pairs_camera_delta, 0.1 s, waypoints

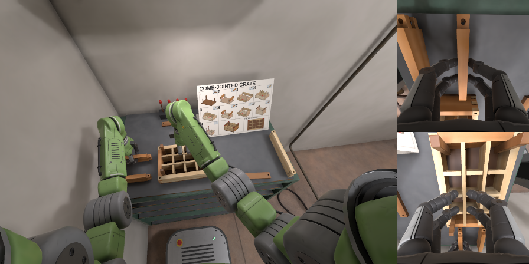R -69 78 767, 0 59 81, 14 80 -58, 14, tips 19 -15 146, 18 15 146, -18 16 147, -18 -15 146. L -332 129 805, -1 59 81, -11 -81 58, 12, tips 18 13 146, 18 -14 146, -18 -14 146, -18 14 146. Base. Head -6 54. Camera 797, 0 -59 -81

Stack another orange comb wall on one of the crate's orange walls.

R: position x=+44 y=-25 z=+9 rotation rx=+0.0 ry=-0.3 rz=-0.3 grip=-1 thumb thumb_x=+0 thumb_y=+0 thumb_z=+0 index index_x=+0 index_y=+0 index_z=+0 middle middle_x=+0 middle_y=+0 middle_z=+0 ring ring_x=+0 ring_y=+0 ring_z=+0 | L: position x=+9 y=-21 z=-30 rotation rx=-0.2 ry=+5.8 rz=+7.7 grip=-12 thumb thumb_x=+0 thumb_y=-21 thumb_z=-11 index index_x=+0 index_y=+29 index_z=-16 middle middle_x=+0 middle_y=+30 middle_z=-16 ring ring_x=+0 ring_y=-29 ring_z=-16 | base forward=+0 left=+0 turn_left=+0.0 | head pan=+0.8 tilt=-0.1
